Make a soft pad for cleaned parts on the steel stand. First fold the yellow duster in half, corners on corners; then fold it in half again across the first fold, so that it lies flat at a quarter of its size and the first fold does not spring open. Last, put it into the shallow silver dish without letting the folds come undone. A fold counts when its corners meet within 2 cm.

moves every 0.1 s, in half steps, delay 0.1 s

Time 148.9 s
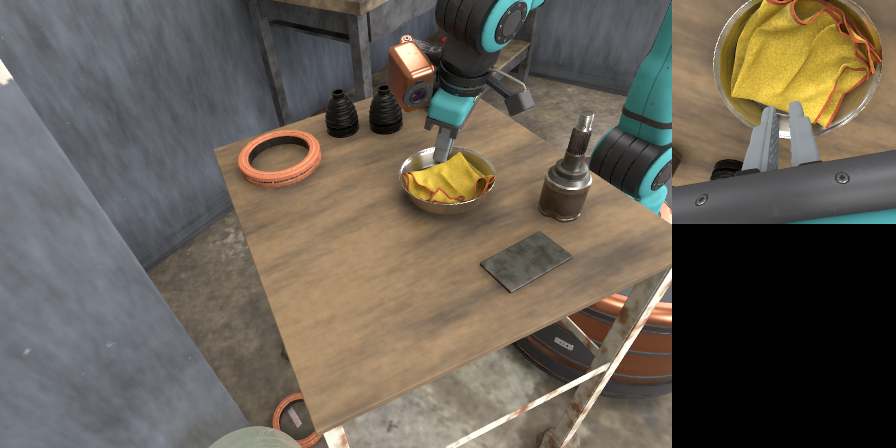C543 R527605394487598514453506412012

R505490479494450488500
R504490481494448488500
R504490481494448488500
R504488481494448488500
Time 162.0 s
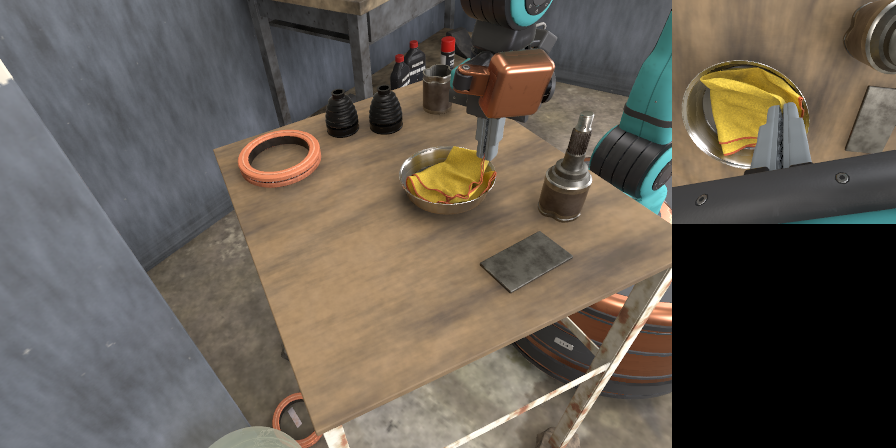C543 R542601385500600500573500432002

hold
hold
R497498500500504500500
R493498500500506500500
R490498497500510500500
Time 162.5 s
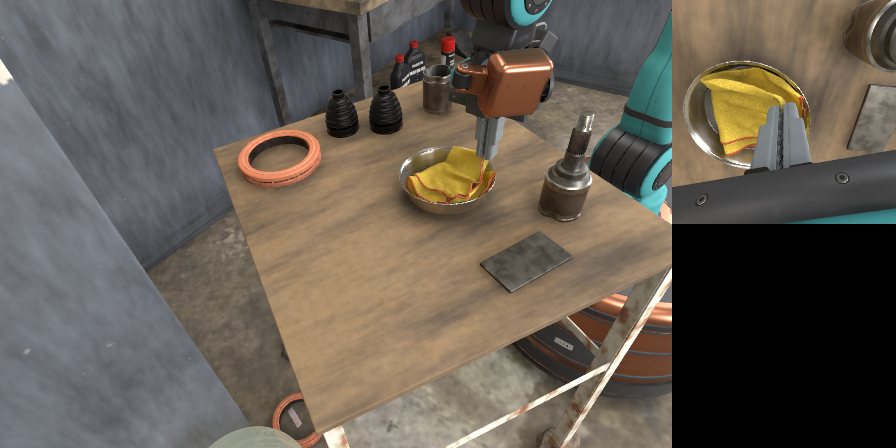C543 R542601385500600500572500431002

R487498498500510500500
R487496498500510500500
R487498498500510500500
hold
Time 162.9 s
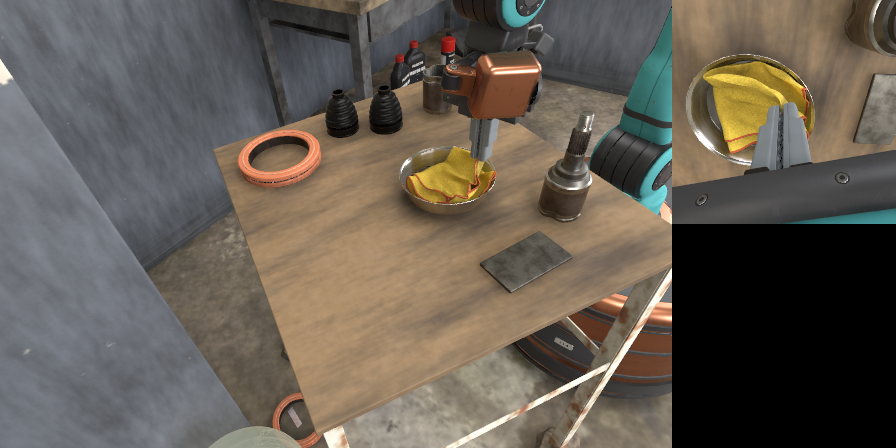C543 R540600384500600500568500427002

hold
hold
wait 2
R510498503500492500500
R519500504500482500500
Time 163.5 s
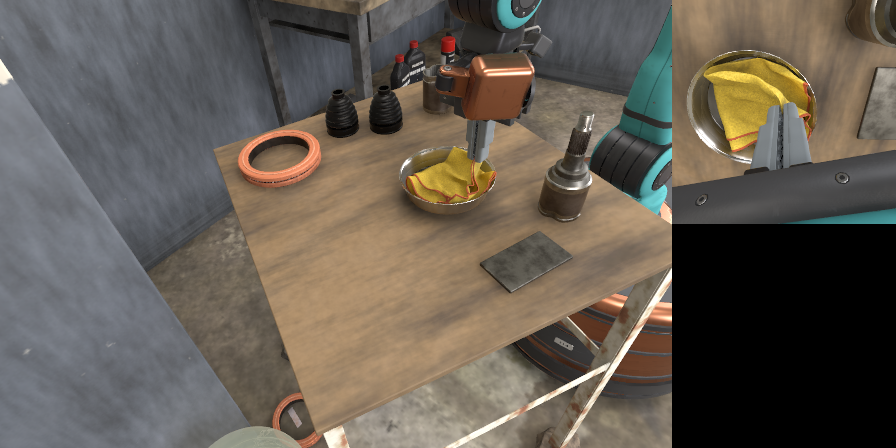C543 R539601384500600500567500425002

R527504504500476500500
R527508504500474500500
R523510502500476500500
R519512501500478500500
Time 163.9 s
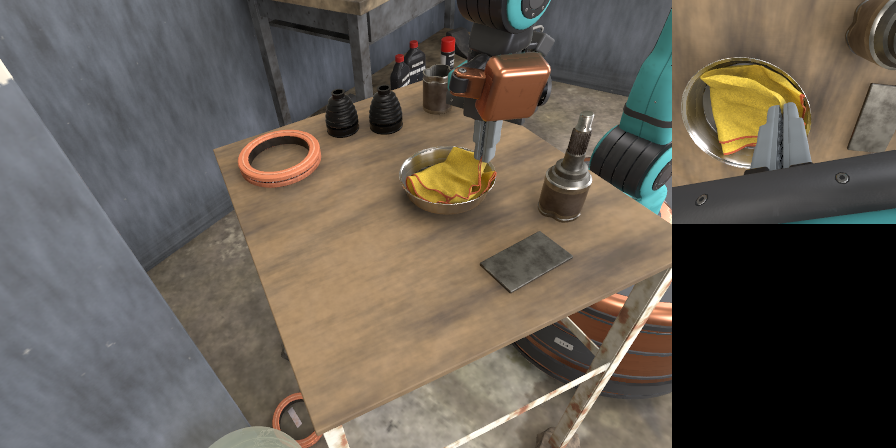C543 R542601385500600500574500433002

R517514500498480499500
R514514500500482500510
R512510501500486500506
hold
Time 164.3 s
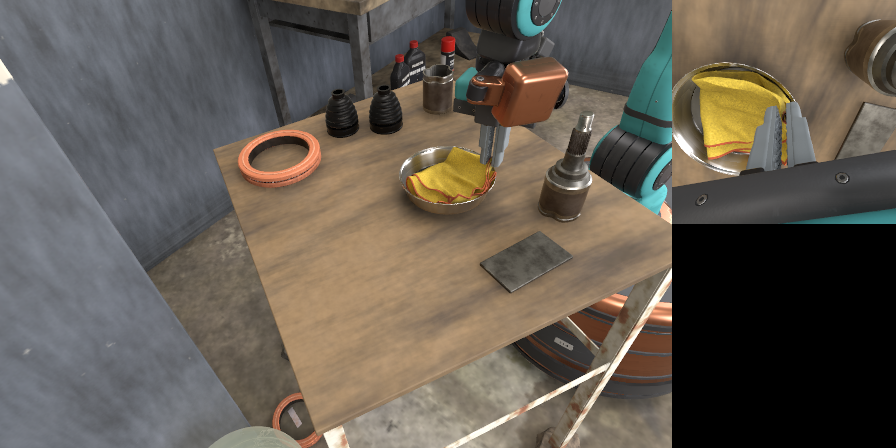C543 R544604385500600500581500442012

R504500501500496500505
R502496501500500500509
R502490501
R500482500500502500503
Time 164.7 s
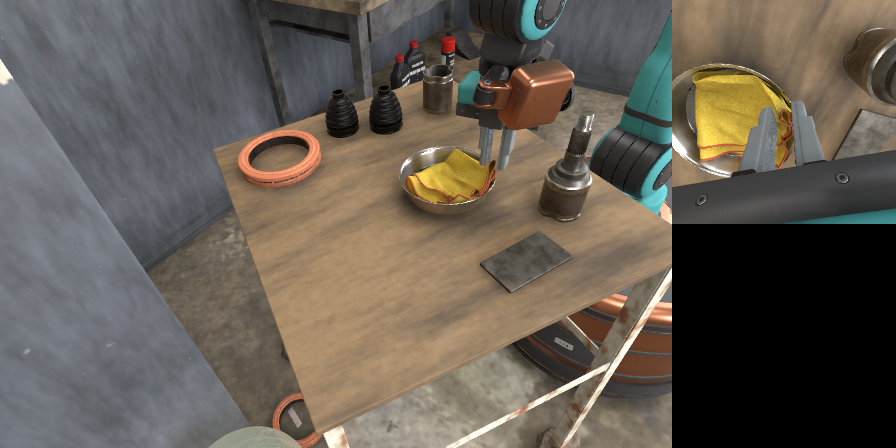C543 R545605384500600500583500445016

R498466499500510500500
R493456495500522500500
R487458491500534500500
R480472486500542500503
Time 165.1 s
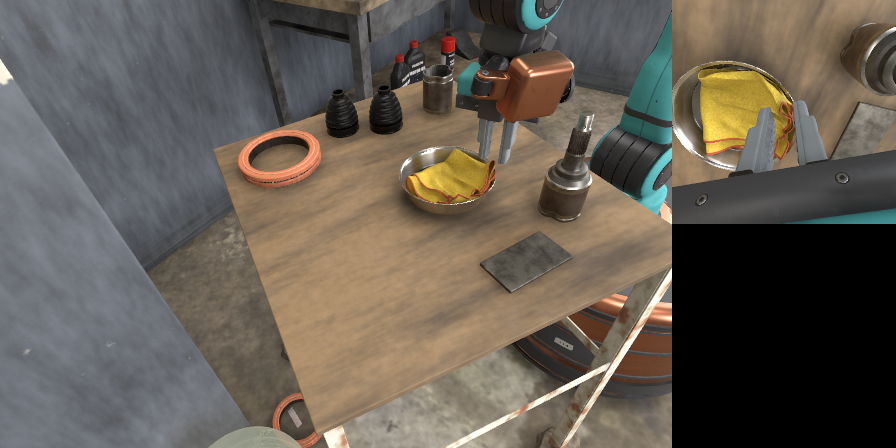C543 R544601384500600500581500441019

R476484483500546500500
R472492480499548502500
R472494480499548502500
R471498479499548502503
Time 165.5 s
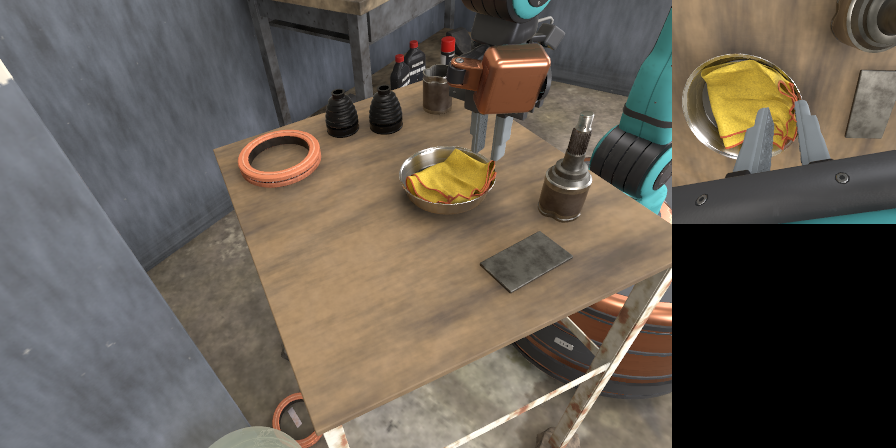C543 R541597382500600500565500424022

R472500480500548500500
R472502480500548500500
R474504481500548500500
R474506481500548500500
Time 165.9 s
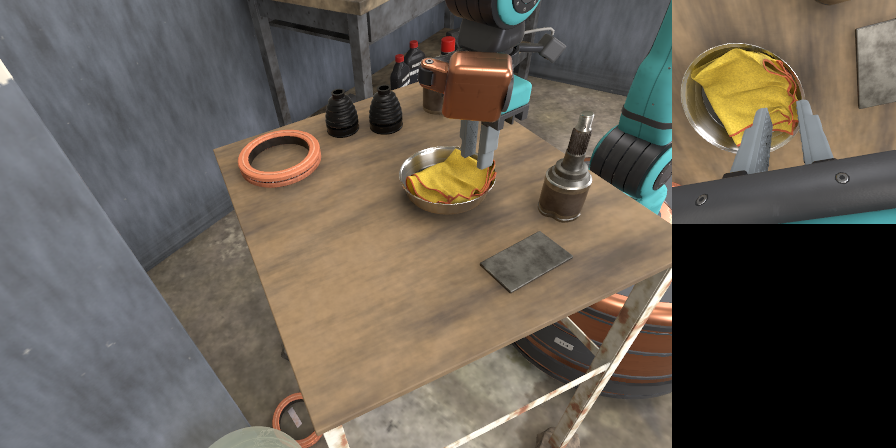C543 R536597378500600500542500409025

R476506483500548500500
R476508483499548502500
R476510483499548502500
R477510484499546502500
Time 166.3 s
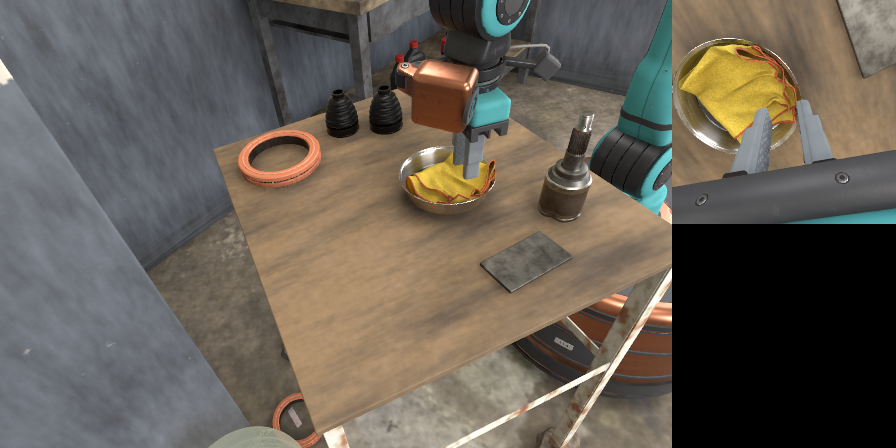C543 R532599375500600500517500401025

R484506488500534500500
hold
hold
hold
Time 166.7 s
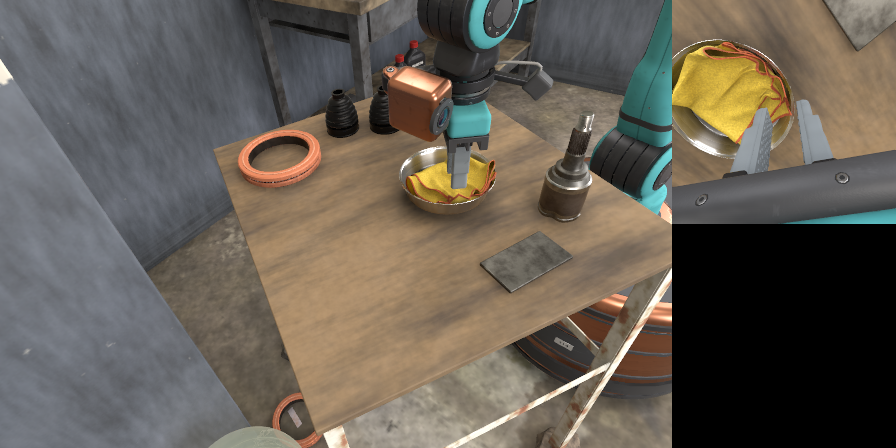C543 R528600373500600500496500400025

hold
hold
R509512501500496500494
R515526503500492500493
R515534503
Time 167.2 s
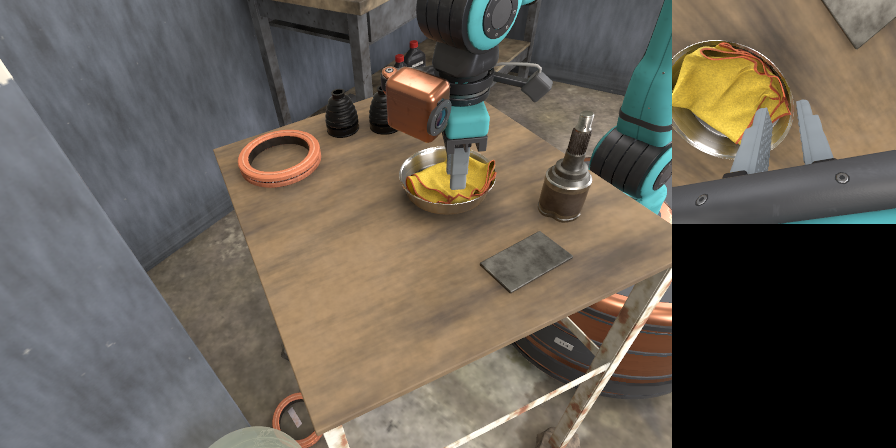C543 R528601373500600500496500400023

R510532503
R506530502
R504526501
R503518502
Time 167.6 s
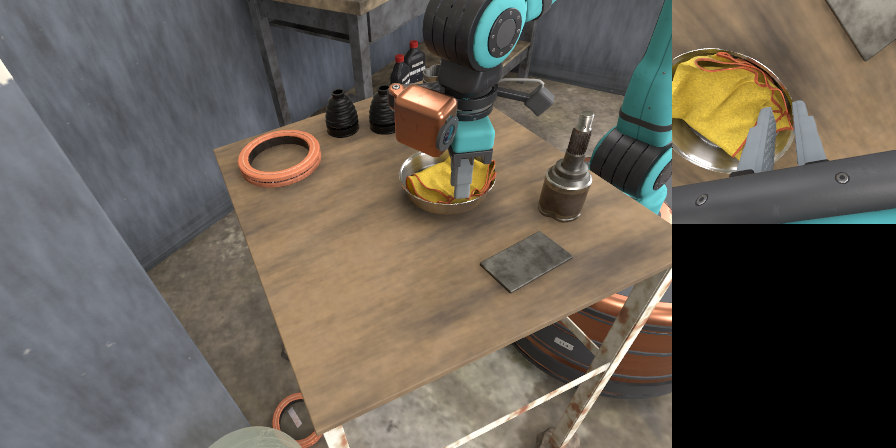C543 R530606373500600500499500400018

hold
hold
R502500501499500502492
R502498501
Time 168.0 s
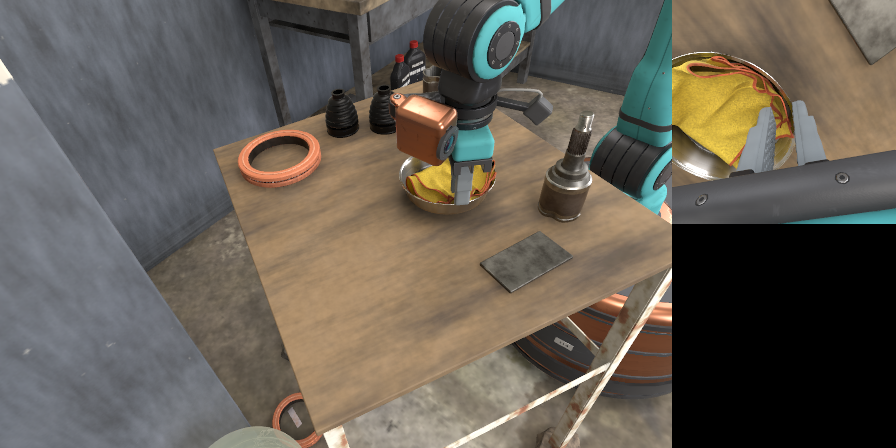C543 R530609373500600500499500400018

hold
hold
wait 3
R502498501500500500503
R502498501500500500503
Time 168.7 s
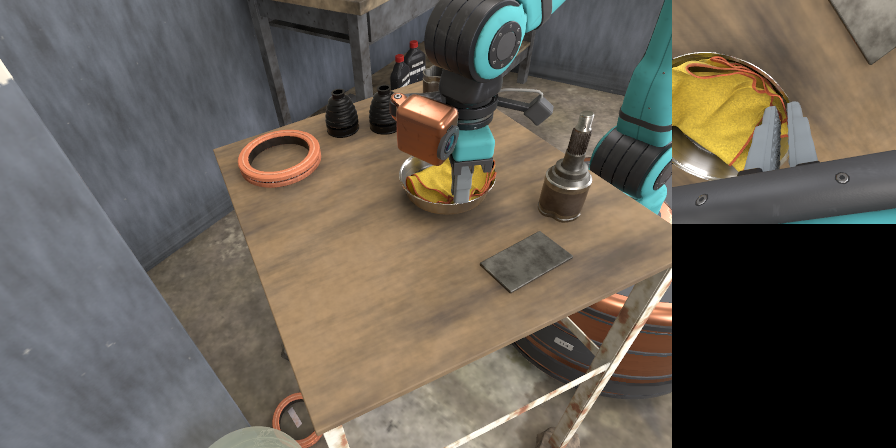C543 R530609373500600500499500400009

R502498501500500500496
hold
hold
R500496503500500500495
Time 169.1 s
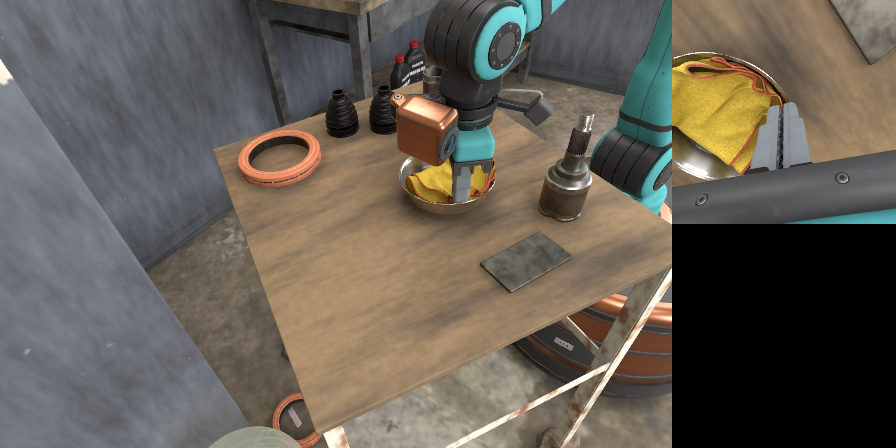C543 R530609373500600500499500400002

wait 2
R503498502
hold
R500492503500502500500
R498486503500504500500
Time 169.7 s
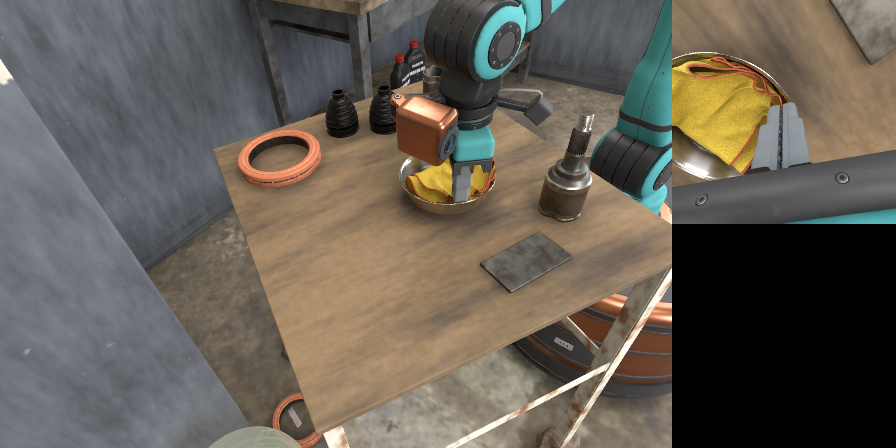C543 R530609373500600500499500400001

R494482505500510500500
R491480506500512500500
R488482506500516500500
R485486507500516500500
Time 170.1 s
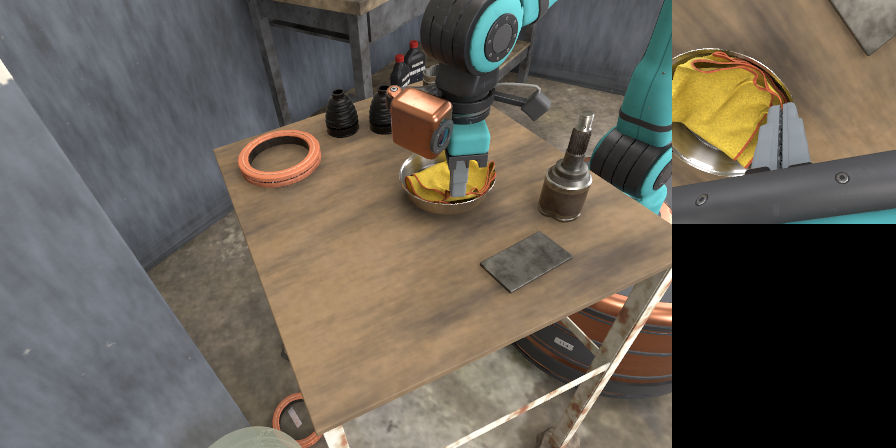C543 R529607373500600500494500400001

R489490505500514500500
hold
hold
hold
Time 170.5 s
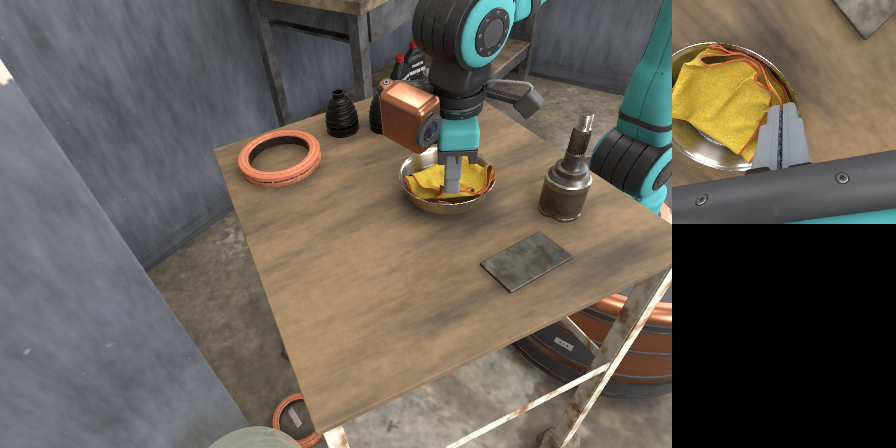C543 R527605374500600500487500401001

hold
R495498504500508500500
R491498506500514500500
R489504505500514500500
R493510503
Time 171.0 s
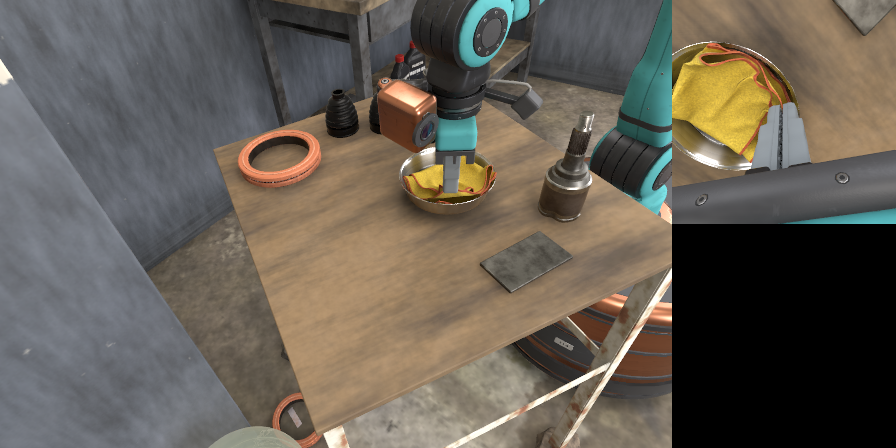C543 R527605374500600500484500401001

R500516500499502502500
R503518500499498502510
R506512499500496500507
R503506500500498500500
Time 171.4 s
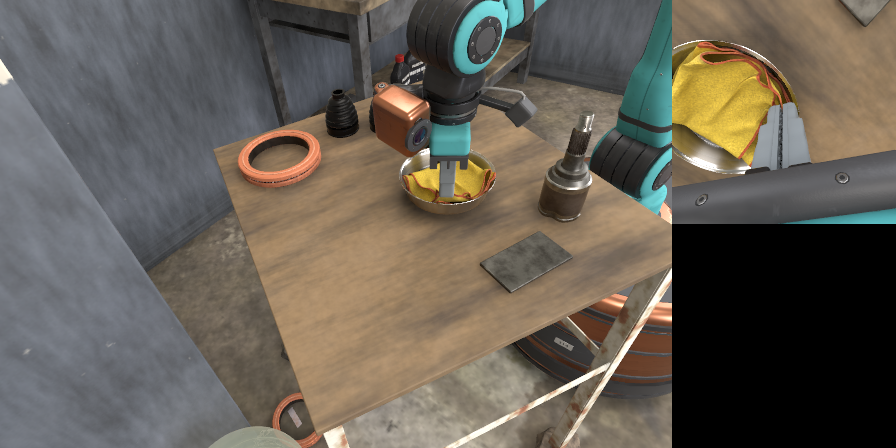C543 R526608374500600500481500402004

hold
R502500501500500500504
R502498501
R502494501500500500503
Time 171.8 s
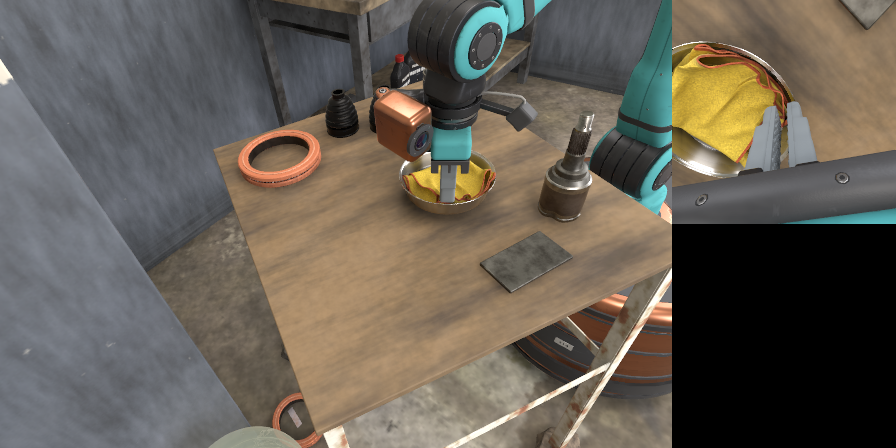C543 R526609374500600500482500402011

R502488501
R502482501500500500507
R504472501500496500500
R506464499500492500509
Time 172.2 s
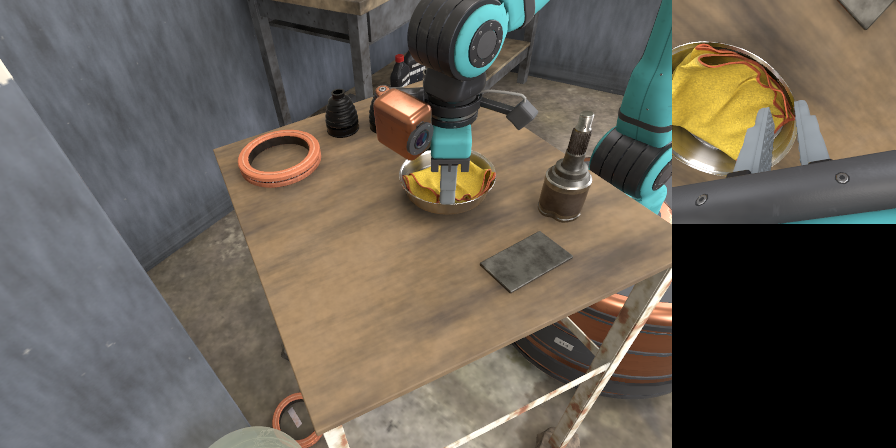C543 R526608374500600500482500402021

R507458497499486502500
R508460496499482502500
R507470497500484500500
R506482499
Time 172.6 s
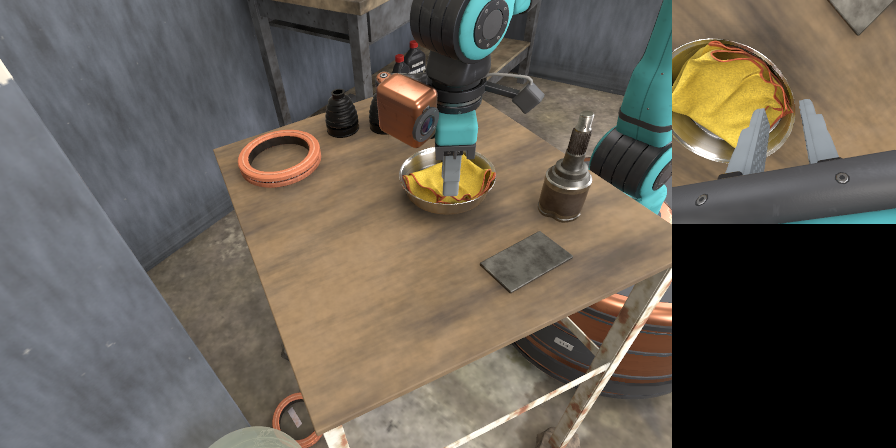C543 R527602373500600500488500401030

hold
hold
hold
R502506531499486502481
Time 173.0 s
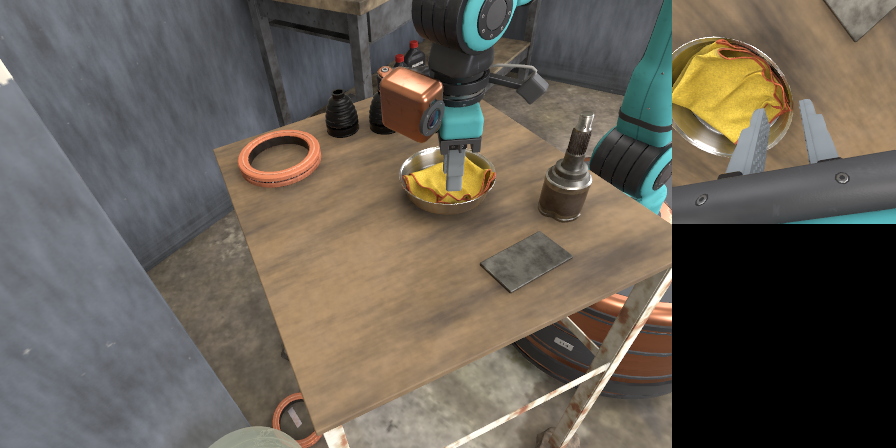C543 R527600373500600500492500400030

R503516561499472502470
R503532578500462500500
R503544578500462500500
R499552563500468500500
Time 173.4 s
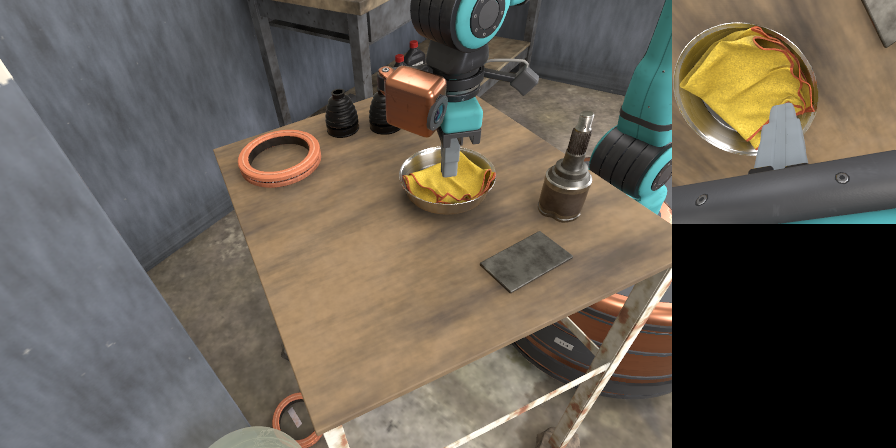C543 R527604381500600500506500400000

R500554549500476500500
R501548530500484500500
R500542517
R501532508
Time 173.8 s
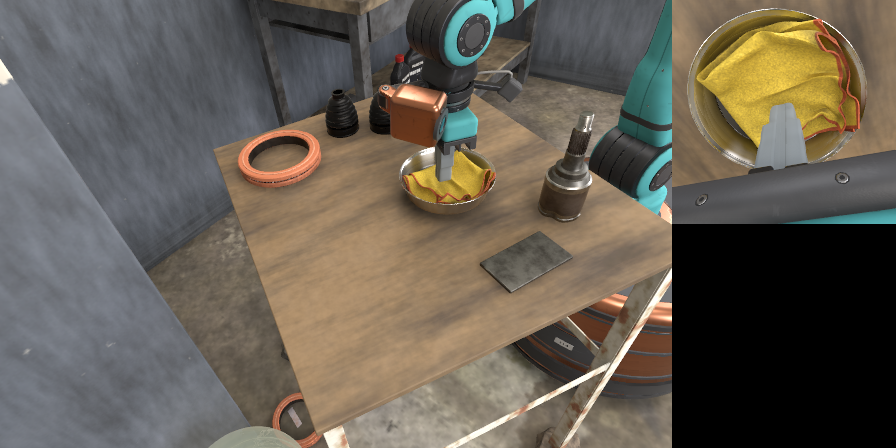C543 R527612388500600500519500402000

R502522504
R503514502
hold
R501502506
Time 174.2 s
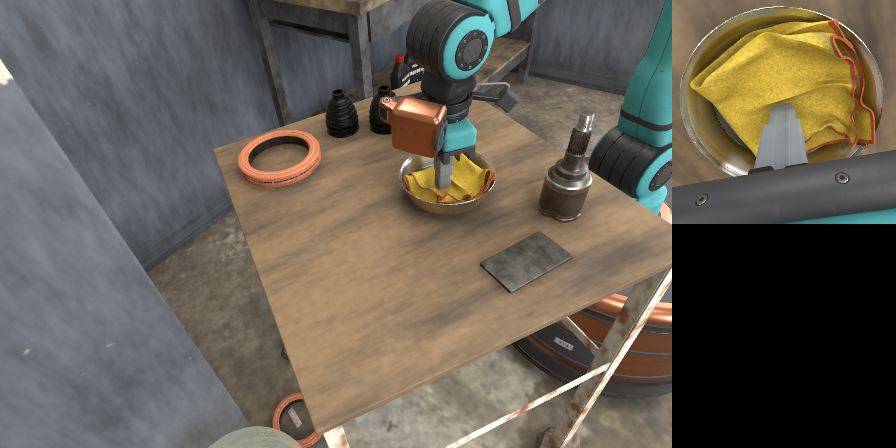C543 R527616389500600500520500402000

R499500509
R498500513
R498500513
R500500514
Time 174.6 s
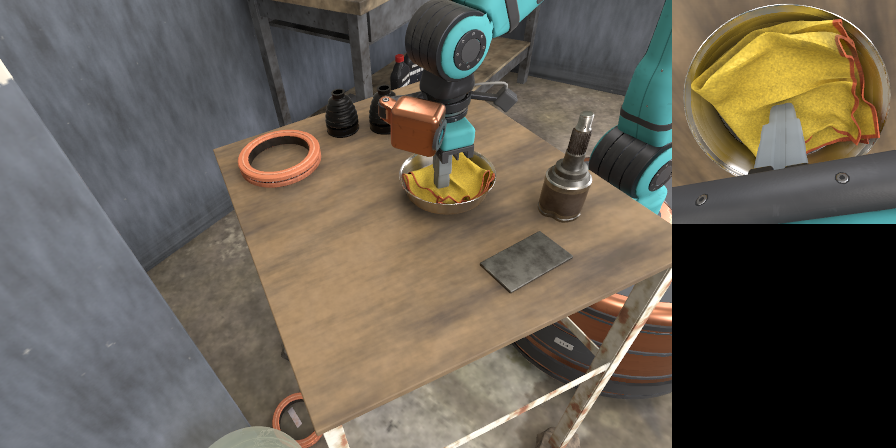C543 R527616390500600500520500402000

R500500514
hold
R500498507
R499490504
